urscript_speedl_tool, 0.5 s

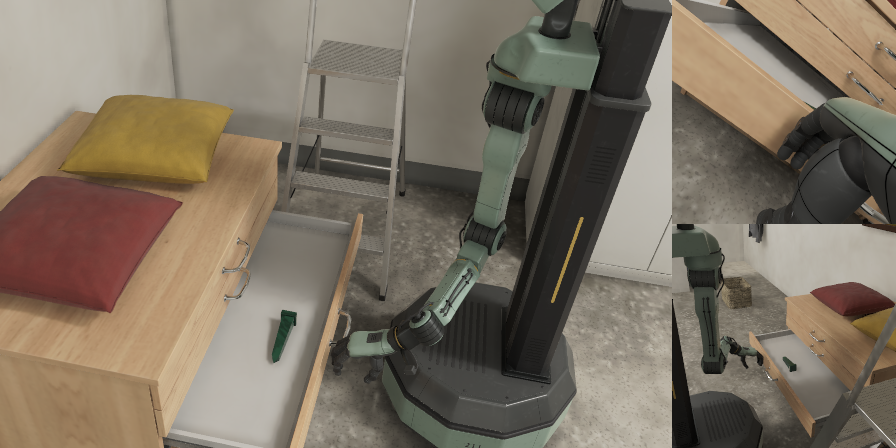R 123 1416 1172, -20 98 5, -96 -21 19, 62, tips 20 16 149, 28 96 150, 5 97 150, -16 97 145. Camera 1756, 3 61 79, 100 -5 0

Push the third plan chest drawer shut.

speedl(in_tool([0.002, 0.077, 0.016, 0.00, 0.00, 0.00]), a=5)
rq_move(119)
set_thumb([0.000, 0.000, 0.000])
set_index([0.000, 0.000, 0.000])
set_middle([0.000, 0.000, 0.000])
set_ring([0.000, 0.000, 0.000])
